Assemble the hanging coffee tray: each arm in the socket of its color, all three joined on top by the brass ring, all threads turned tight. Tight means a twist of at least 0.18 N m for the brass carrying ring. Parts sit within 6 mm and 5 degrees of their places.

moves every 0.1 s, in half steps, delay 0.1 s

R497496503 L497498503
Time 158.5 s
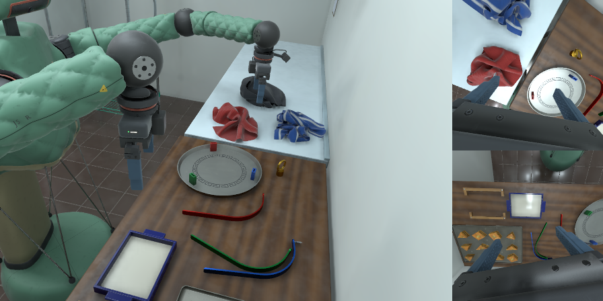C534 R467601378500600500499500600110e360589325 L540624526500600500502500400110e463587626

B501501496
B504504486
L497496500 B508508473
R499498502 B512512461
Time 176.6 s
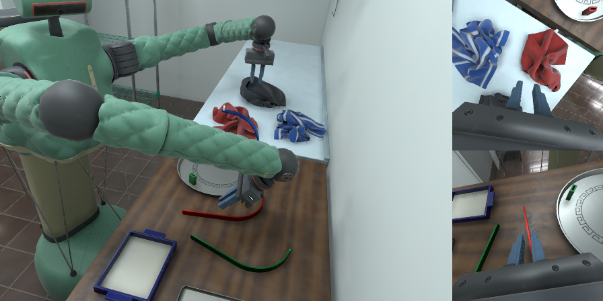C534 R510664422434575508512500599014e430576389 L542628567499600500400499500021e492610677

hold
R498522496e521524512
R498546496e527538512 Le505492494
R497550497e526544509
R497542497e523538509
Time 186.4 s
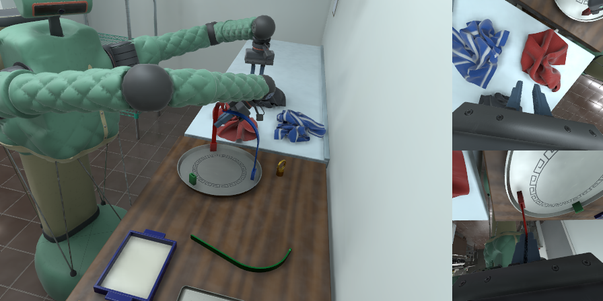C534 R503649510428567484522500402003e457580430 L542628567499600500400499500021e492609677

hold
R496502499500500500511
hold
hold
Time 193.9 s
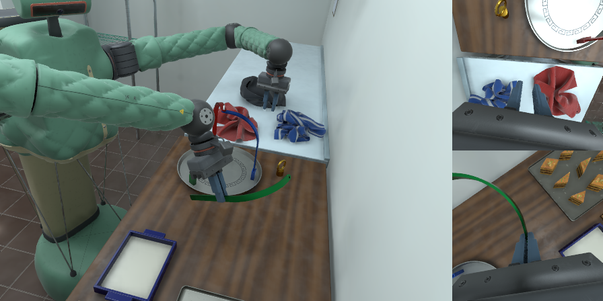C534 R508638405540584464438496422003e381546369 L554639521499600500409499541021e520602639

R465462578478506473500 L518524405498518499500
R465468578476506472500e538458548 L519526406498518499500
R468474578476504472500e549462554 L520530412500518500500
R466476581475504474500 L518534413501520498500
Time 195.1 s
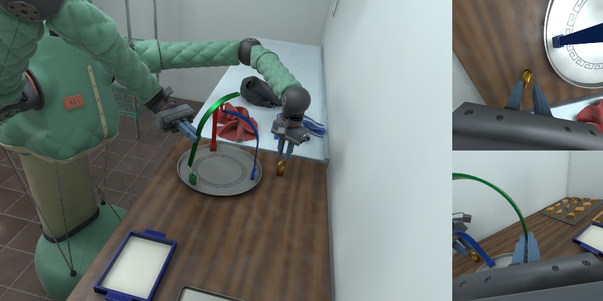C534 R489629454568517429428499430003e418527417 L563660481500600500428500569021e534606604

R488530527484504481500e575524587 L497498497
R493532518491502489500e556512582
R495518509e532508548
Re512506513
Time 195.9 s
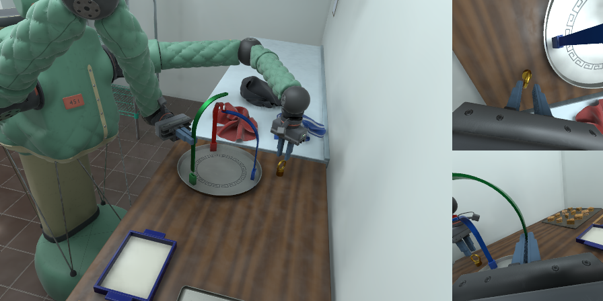C534 R487635459568501427427500432003e430529434 L563660481500600500428500569021e534606604

R500504497498500499500
R498506496
R498506499
R497508500
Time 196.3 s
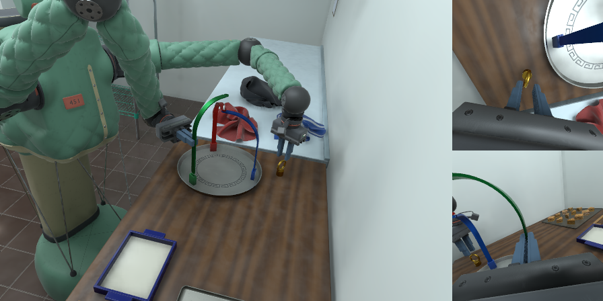C534 R488637459568500427427500432003e431531434 L563660481500600500428500569021e534606604

R496510499
R496512499
R496512499
R497514500501500498500
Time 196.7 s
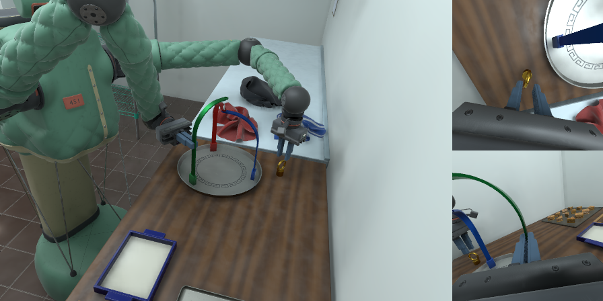C534 R488640459568500427427500432003e433533434 L563660481500600500428500569021e534606604

R497516500
R497516500
R497514500
R497516500500500500500
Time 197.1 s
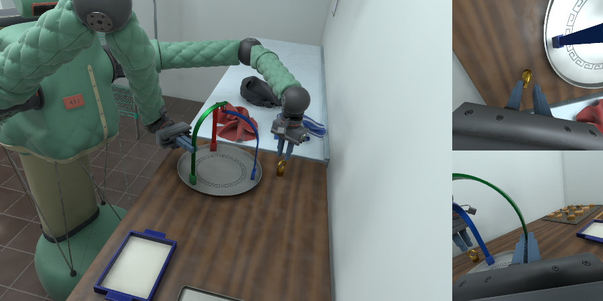C534 R488644459568500427427501432003e436537435 L563660481500600500428500569021e534606604

R498516499
R498514499499500502500
R497510500
R497504500
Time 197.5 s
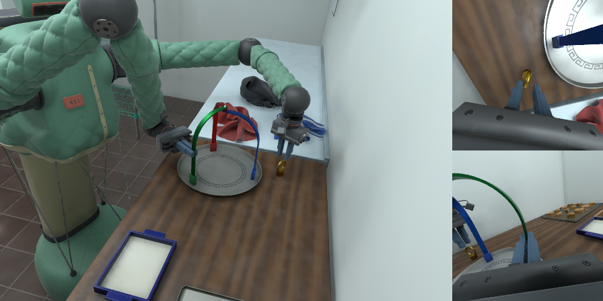C534 R488647459568500427427500432003e439539435 L563660481500600500428500569021e534606604

hold
hold
L498522496500510500500
L498546493500516500500e504524485
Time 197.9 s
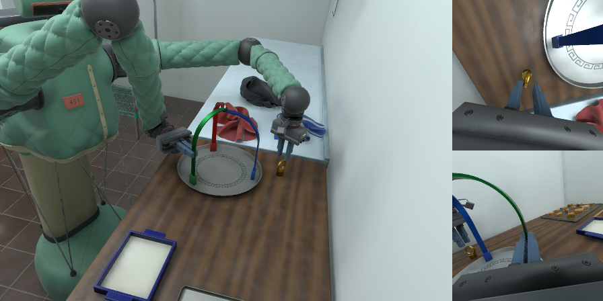C534 R488648459568500427427500432003e439539435 L563661481500600500429500570021e534607603

L498552496500510500500e504524485
L498542499501504498500e502518491
L497528500
L496514499500500500500
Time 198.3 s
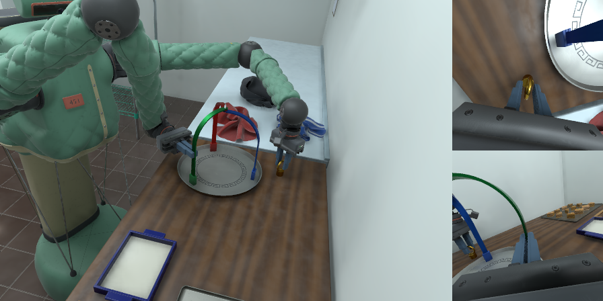C534 R488648459568500426426500432003e438540435 L563672480500600500434500575021e534610603

hold
hold
L497496500500500500478
hold
hold
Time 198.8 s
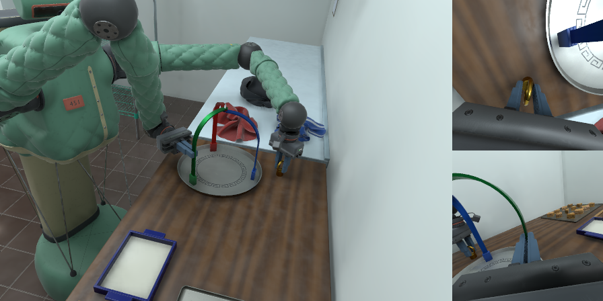C534 R488648459568500427427500432003e438540435 L563673480500600500433500575021e534611603

hold
hold
hold
hold
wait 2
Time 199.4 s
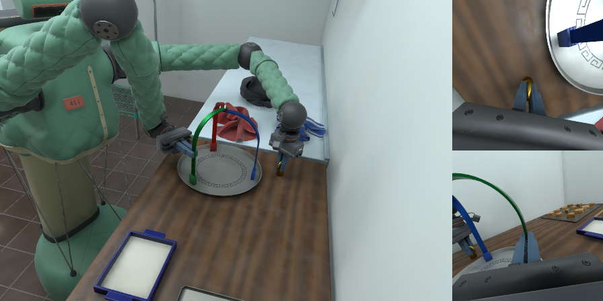C534 R488648459568500427427500432003e438540435 L563673480500600500433500575006e534611603

hold
L496464502
L496428505500498500500
L493402502500492500500e498466496
L490392499500486500500e499462489
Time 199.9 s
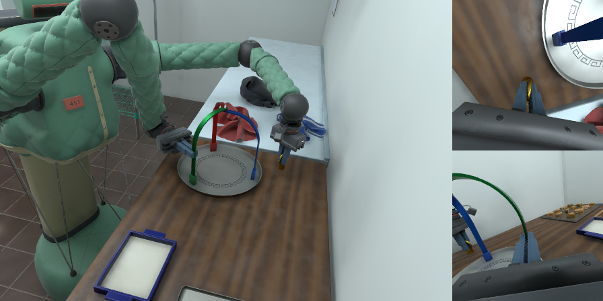C534 R488648459568500426426500432003e438540435 L563661481499600500431500573007e534606604

L486386498500482500500e498460490
L477392499500478500500e496460492
L470394498500476500500e496462489
L464394499500476500500e496464489
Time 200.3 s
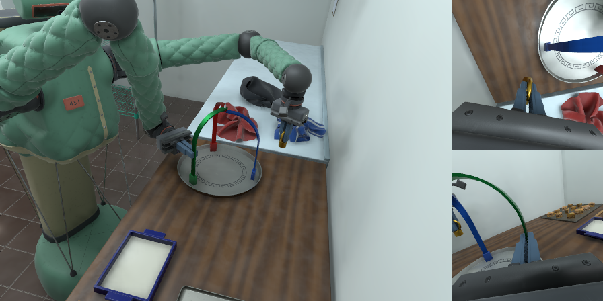C534 R488648459568500427427500432003e438540435 L559637481500600500421500561007e532596603

L454398498500474500500e495462490
L446402499500470500500e495462488
L436406501502468501500e493460489
L429416500502468501500e492462491
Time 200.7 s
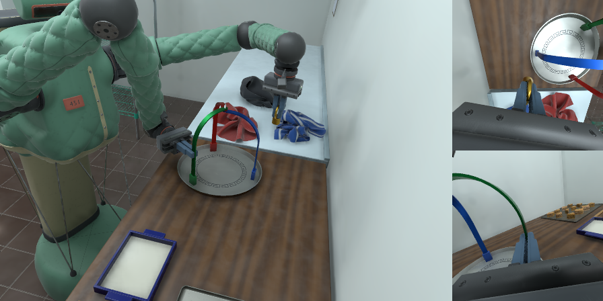C534 R488648459568500427427500432003e438540435 L548616481500600500409500542007e530586603

L422426499500468500500e492464491
L415434499500466500500e492468494
L412442499500462500500e492468491
L415456499500462500500e492472494
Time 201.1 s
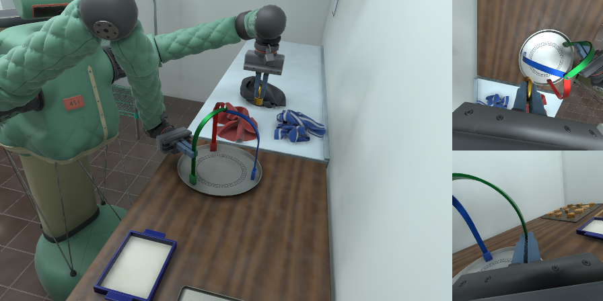C534 R488648459568500427427500432003e438540435 L530602481500600500401500516007e528577603

L420468498500464500500e494476492
L426478498502464501500e495480493
L436492498500462503500e497488495
L448504500499464502500e498496499
